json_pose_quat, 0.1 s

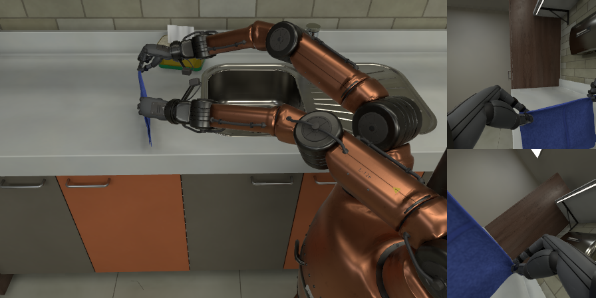R 640 -599 1073, 67 0 -74, 74 0 67, 0, tips 10 32 105, 14 41 105, 5 38 53, -8 36 47. L 599 -403 1068, 38 -75 -54, -91 -23 -34, 0, tips 12 -32 106, 14 -44 106, 5 -38 53, -9 -36 47. Camera 409 463 1665, -3 -75 -66, -100 3 1
{"right": {"position": [0.640, -0.599, 1.073], "rotation": [0.254, 0.661, 0.659, 0.254], "gripper": 0.000, "thumb": [0.010, 0.032, 0.105], "index": [0.014, 0.041, 0.105], "middle": [0.005, 0.038, 0.053], "ring": [-0.008, 0.036, 0.047]}, "left": {"position": [0.599, -0.403, 1.068], "rotation": [0.160, 0.640, -0.601, 0.451], "gripper": 0.000, "thumb": [0.012, -0.032, 0.106], "index": [0.014, -0.044, 0.106], "middle": [0.005, -0.038, 0.053], "ring": [-0.009, -0.036, 0.047]}}

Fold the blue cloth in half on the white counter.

{"right": {"thumb": [0.015, 0.053, 0.097], "index": [0.018, 0.024, 0.096]}, "left": {"position": [0.598, -0.404, 1.067], "thumb": [0.015, -0.054, 0.097], "index": [0.018, -0.023, 0.096]}}
